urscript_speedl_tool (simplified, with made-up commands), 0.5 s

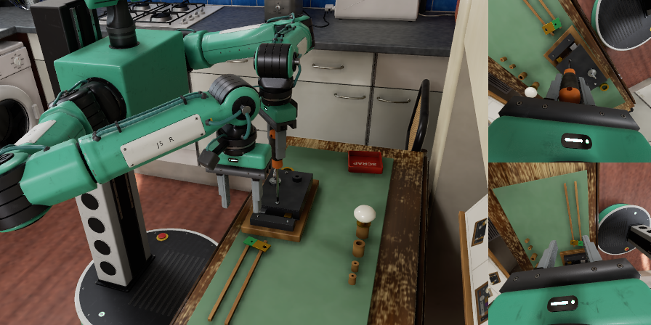R -29 498 694, 1 100 0, -95 1 32, 50. L 50 506 908, 0 100 -1, -34 1 94, 31. Base. Camera 1469, -2 51 86, 100 5 0

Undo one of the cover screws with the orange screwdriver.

right: speedl(in_tool([0.000, 0.000, 0.000, 0.00, 0.00, 0.00]), a=5)
right: rq_move(139)
left: speedl(in_tool([0.001, 0.001, 0.000, 0.01, 0.01, 2.22]), a=5)
left: rq_move(255)
set_base([0.000, 0.000, 0.000])
